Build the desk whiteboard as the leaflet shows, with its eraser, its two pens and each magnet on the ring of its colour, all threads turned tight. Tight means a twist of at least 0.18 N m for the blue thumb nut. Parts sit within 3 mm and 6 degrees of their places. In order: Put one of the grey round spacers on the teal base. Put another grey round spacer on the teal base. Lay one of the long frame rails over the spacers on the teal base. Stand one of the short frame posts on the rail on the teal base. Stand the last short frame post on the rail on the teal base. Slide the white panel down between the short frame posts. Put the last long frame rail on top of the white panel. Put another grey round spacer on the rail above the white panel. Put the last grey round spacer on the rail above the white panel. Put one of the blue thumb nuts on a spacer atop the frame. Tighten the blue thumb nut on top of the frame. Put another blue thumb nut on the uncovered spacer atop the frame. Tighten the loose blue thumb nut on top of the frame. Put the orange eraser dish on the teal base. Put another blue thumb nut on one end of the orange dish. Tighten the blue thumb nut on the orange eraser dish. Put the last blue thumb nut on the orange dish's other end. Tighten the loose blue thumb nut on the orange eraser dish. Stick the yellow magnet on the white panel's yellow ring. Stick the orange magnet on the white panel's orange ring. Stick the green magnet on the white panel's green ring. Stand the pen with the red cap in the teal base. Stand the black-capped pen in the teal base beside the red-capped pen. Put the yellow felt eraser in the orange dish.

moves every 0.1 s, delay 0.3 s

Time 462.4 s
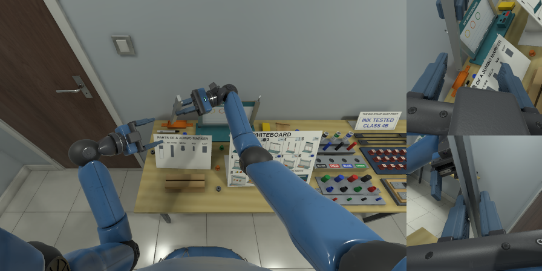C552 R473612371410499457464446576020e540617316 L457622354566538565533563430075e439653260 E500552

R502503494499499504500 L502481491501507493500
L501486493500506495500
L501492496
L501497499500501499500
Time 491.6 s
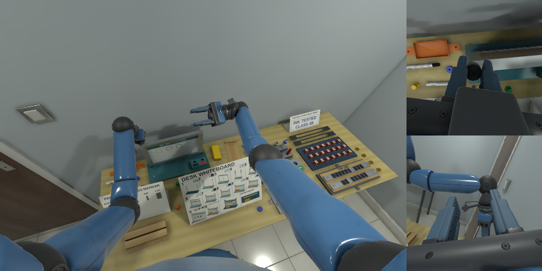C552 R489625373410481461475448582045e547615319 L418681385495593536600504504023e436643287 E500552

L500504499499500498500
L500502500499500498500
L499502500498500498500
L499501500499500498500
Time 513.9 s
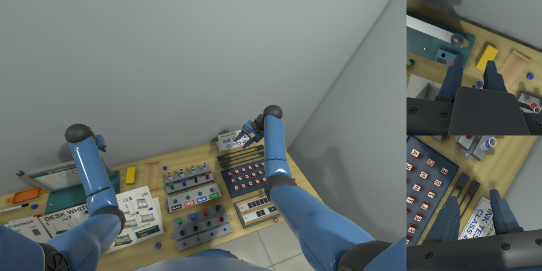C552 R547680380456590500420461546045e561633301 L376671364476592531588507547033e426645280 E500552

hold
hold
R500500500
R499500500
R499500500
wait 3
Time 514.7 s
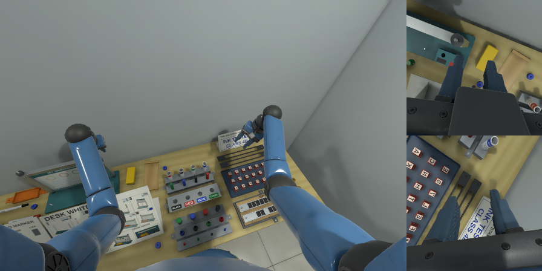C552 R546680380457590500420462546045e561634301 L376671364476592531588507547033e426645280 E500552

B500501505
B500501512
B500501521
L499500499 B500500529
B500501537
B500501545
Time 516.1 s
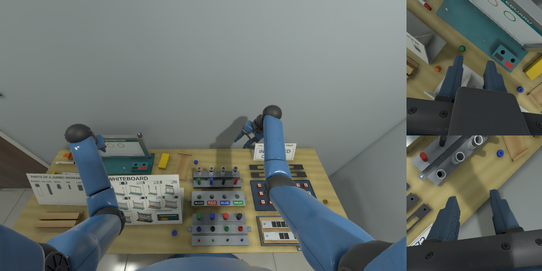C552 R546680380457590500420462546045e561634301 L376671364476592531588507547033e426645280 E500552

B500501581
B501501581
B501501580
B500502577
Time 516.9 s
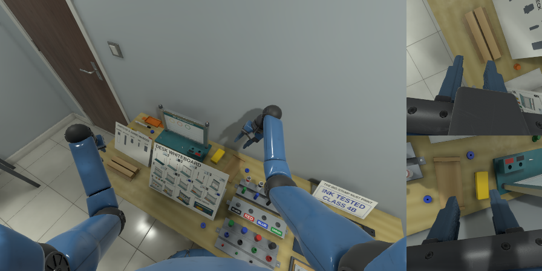C552 R546680380457590500420462546045e560633301 L376671364476592531588507547033e426645280 E500552

B501501553
B501501546
B500501539
B500501531
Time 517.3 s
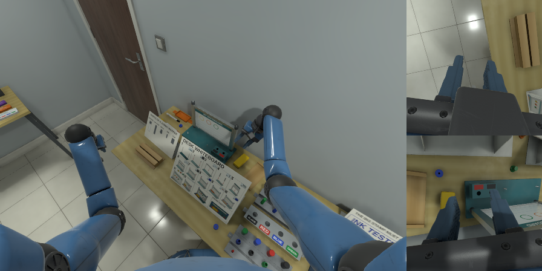C552 R546680380457590500420462546045e561633301 L377671364476592531588507547033e426645280 E500552

B500500523
B500500515
hold
hold
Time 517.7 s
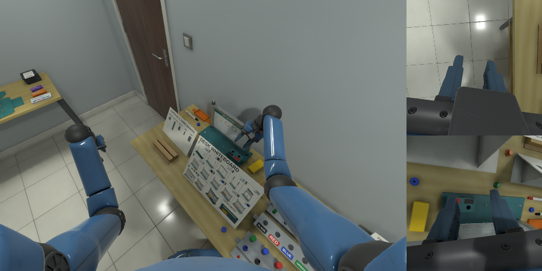C552 R546680380457590500420462546045e561633301 L377671364476592531588507547033e426645280 E500552

hold
hold
hold
hold
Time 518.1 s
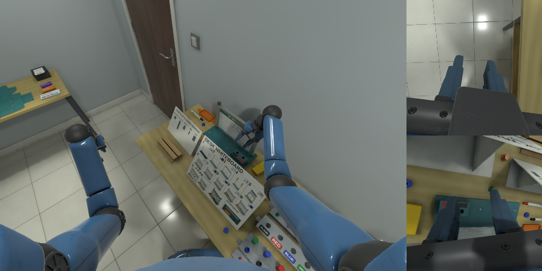C552 R546680380457590500420462546045e561634301 L377671364476592531588507547033e426645280 E500552

R500501499 L500501499
R500507500e500507500 L500507500e500507500
R500515500e500516500 L500515500e500516500
R500522500e500521500 L500522500e500521500
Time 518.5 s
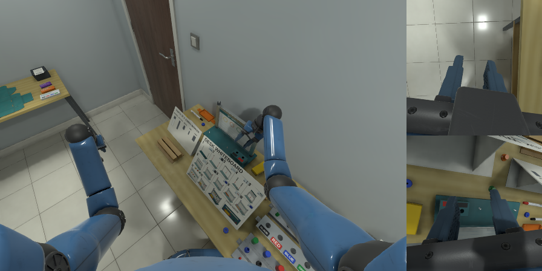C552 R546680380457590500420462546045e561634301 L377671364476592531588507547033e426645280 E500552

R500526500e500521500 L500525500e501522499
R500524500e500521500 L500524500e501521499
R500520500e500520500 L500521500e500521500
R500518500e500520500 L500519499e500520500
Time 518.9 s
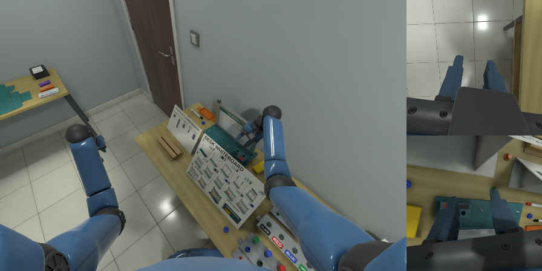C552 R546681380457590500420462546045e561634301 L376672364476592531588507547033e426645280 E500552

R500517500e500520500 L500517499e500520500
R500513500e500520501 L500513500e499519502
R500506500
hold
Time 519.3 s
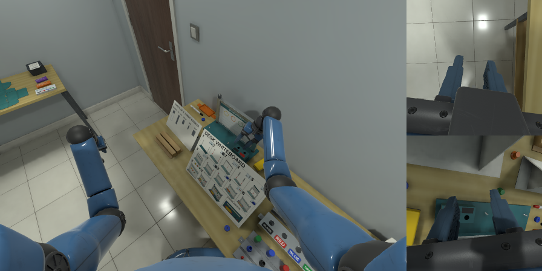C552 R546682380457590500420462546045e561634301 L377673364476592531588507547033e426645280 E500552

hold
hold
hold
R512507494500499500500
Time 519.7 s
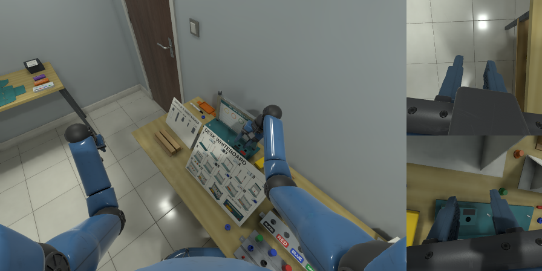C552 R546680380457590500420462546045e561633301 L376671364476592531588507547033e426645280 E500552

R525513489500497499503
R536515486501494498500
R543515484502492496500
R548516482503491494500
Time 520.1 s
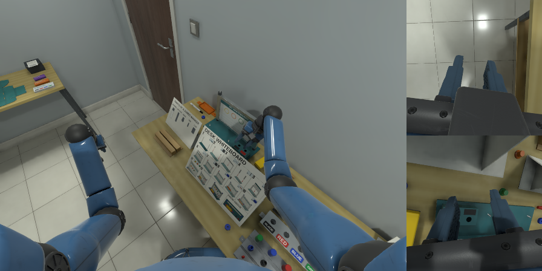C552 R548681379457590500419462545045e562634301 L377671364476592531588507547033e426645280 E500552

R549516482504489493500
R547517480504488493500
R545519477504488493500
R544520475504488492500
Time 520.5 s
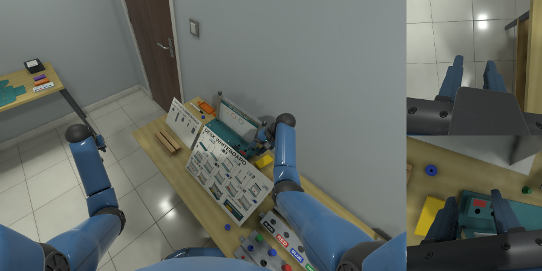C552 R563687373461592498414465537048e567636297 L376671364476592531588507547033e426645280 E500552

R543520473504488492500
R542520472504487491500
R542519472503487491500
R541516473503487490500
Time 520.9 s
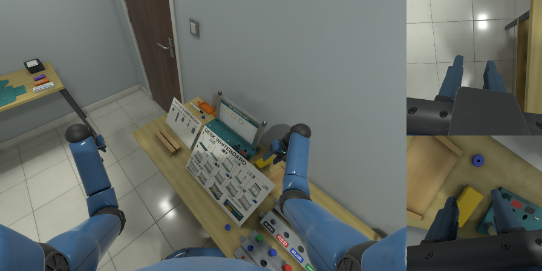C552 R584695364471596498406472519048e572640290 L376671364476592531588507547033e426645280 E500552

R540513476503488490500
R535509478502491491500
R528506480501493492500
R521505482501495494500
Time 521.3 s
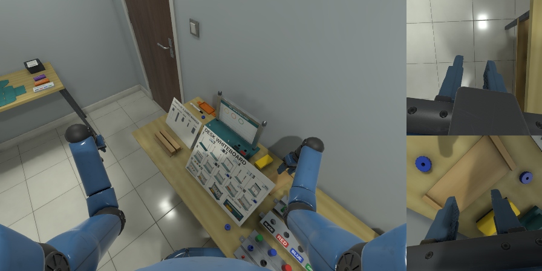C552 R605704350486599499401486496048e574644281 L376671364476592531588507547033e426645280 E500552

R516504485500496496500
R509502492
hold
R499500500500500499500
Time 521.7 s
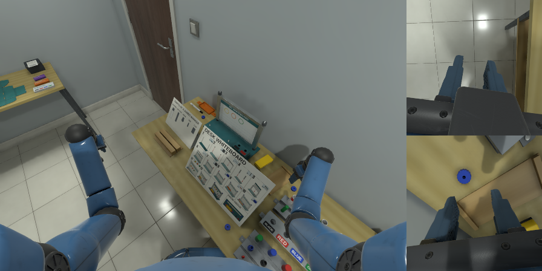C552 R618708341498600500401498484048e574646275 L376671364476592531588507547033e426645280 E500552

hold
R500500500
R500502500
R501511500
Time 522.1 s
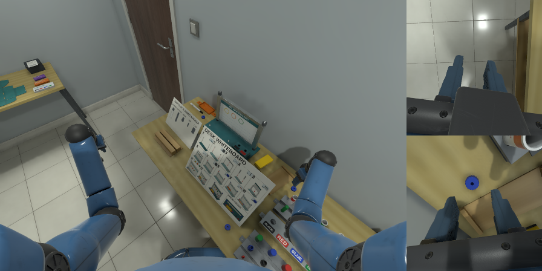C552 R620708339500600500402500482048e574647274 L376671364476592531588507547033e426645280 E500552

R502521500
R502527500
R502528500
R501525500
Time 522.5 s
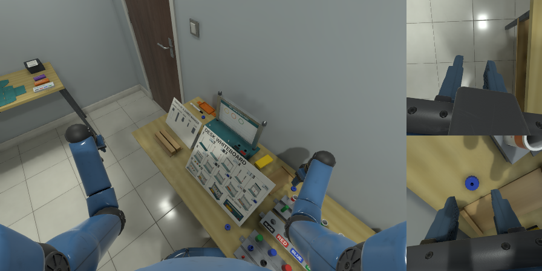C552 R621711339500600500402500482048e574646274 L377671364476592531588507547033e426645280 E500552

R500521499
R500516499
R500512500
R500506500
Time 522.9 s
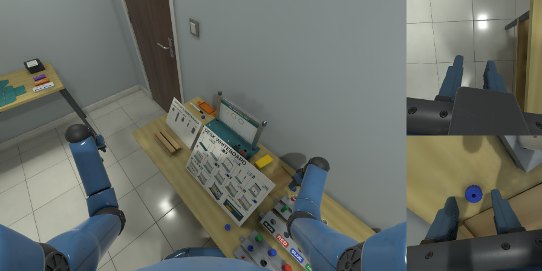C552 R621723339500600500402500482048e576645276 L376671364476592531588507547033e426645280 E500552

hold
hold
hold
hold
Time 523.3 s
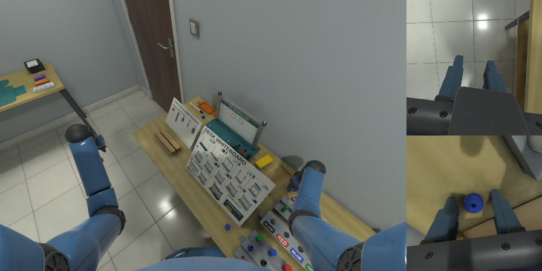C552 R621728339500600500402500482048e577645277 L376671364476592531588507547033e426645280 E500552

R501500500
hold
R501499500
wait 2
R500500500
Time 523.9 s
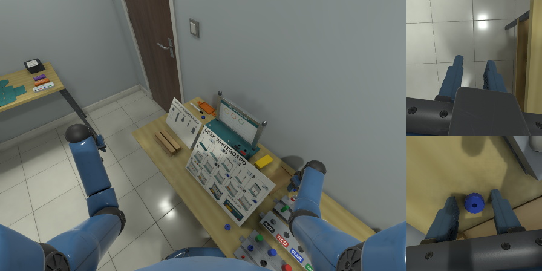C552 R622728339500600500402500482048e577644277 L376671364476592531588507547033e426645280 E500552

R500500500500501500470
hold
hold
hold
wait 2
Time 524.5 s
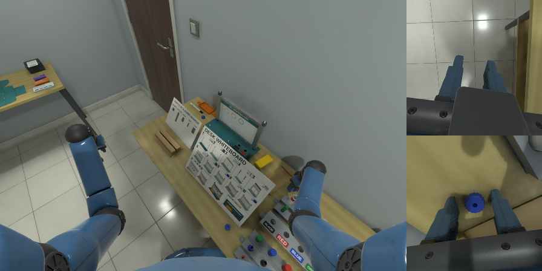C552 R622728339500600500401500483047e577644277 L376671364476592531588507547033e426645280 E500552

hold
hold
R500486500
R500473501
R498469503499499500500
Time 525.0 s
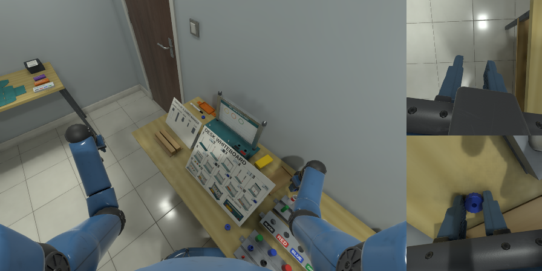C552 R622728339500600500401500483027e577644277 L376671364476592531588507547033e426645280 E500552

R493469507497496499500
R487469517495493498500
R482468527494491497500
R479468533493490497500
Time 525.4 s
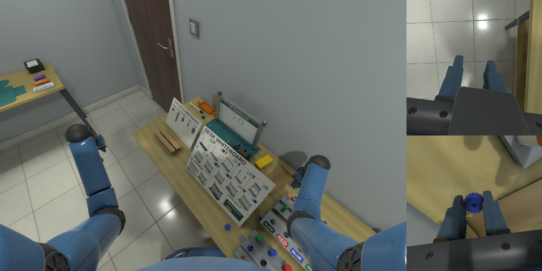C552 R621717340501600499402500482027e575645276 L376671364476592531588507547033e426645280 E500552

R478468534493491496500
R478468534495493496500
R478467534496494496500
R478466534497496496500
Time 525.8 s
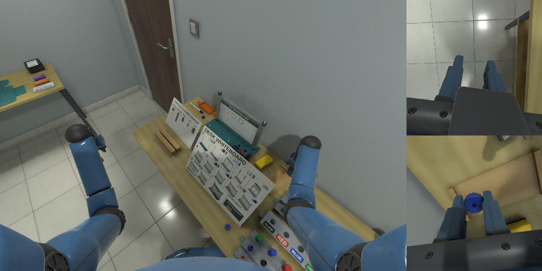C552 R613703352506599490405503468027e574642284 L376671364476592531588507547033e426645280 E500552

R478464533498498497500
R479463532499499497500
R479462531500501496500
R479461530501503497500
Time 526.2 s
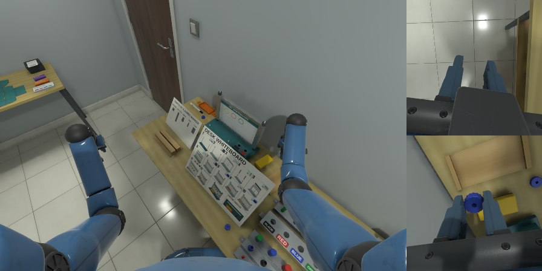C552 R603688367513598485408507461027e571634298 L376671364476592531588507547033e426645280 E500552

R480460529502504497500
R481459527503506498500
R481458526505509498500
R483460526506511500500
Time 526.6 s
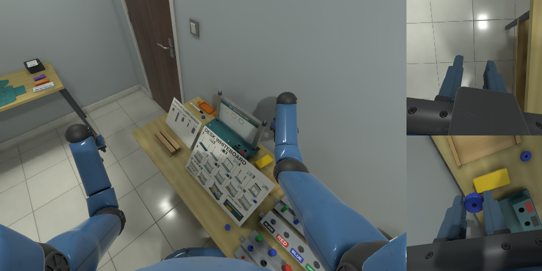C552 R594671381518597485408511463027e568624310 L376671364476592531588507547033e426645280 E500552

R485466524507512502500
R489477521507511504500
R492489518506508506500
R494500514504503508500
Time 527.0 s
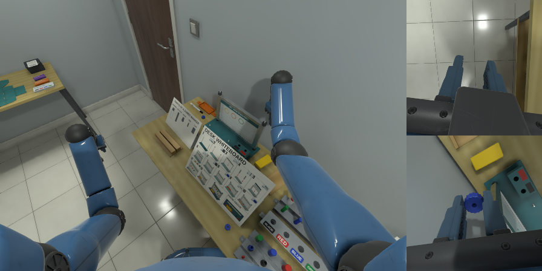C552 R586654393518598490404515478027e564612320 L377671364476592531588507547033e426645280 E500552

R494509511503499509500
R495511508502496508500
R496510505502495506500
hold
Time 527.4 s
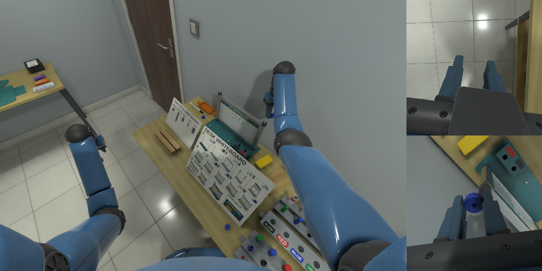C552 R582650400507600496401507487027e565604324 L376671364476592531588507547033e426645280 E500552

R499501500
hold
hold
R497507499501500500500
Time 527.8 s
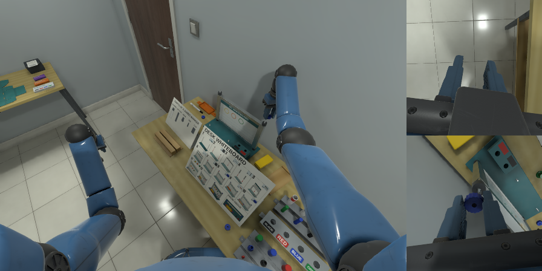C552 R581654402500600498402500483027e567603325 L376671364476592531588507547033e426645280 E500552

R494515498502499501500
R495516498
R498511499
hold
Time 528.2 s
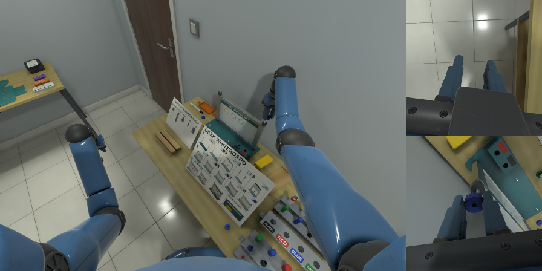C552 R580656402500600499402500482027e567604324 L376671364476592531588507547033e426645280 E500552

R500502499
hold
R500500500
hold
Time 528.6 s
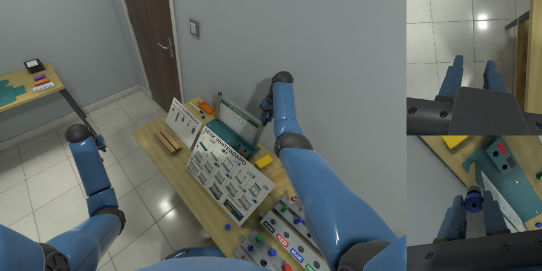C552 R579660402500600500402500482027e566607323 L376671364476592531588507547033e426645280 E500552

hold
R500502500
R500504500
R501505499
R501505499
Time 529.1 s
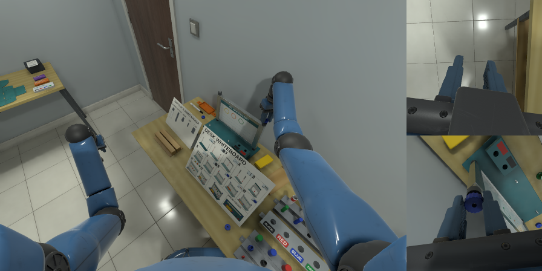C552 R579660402500600500402500482027e566607323 L376671364476592531588507547033e426645280 E500552

hold
R501501500
hold
hold
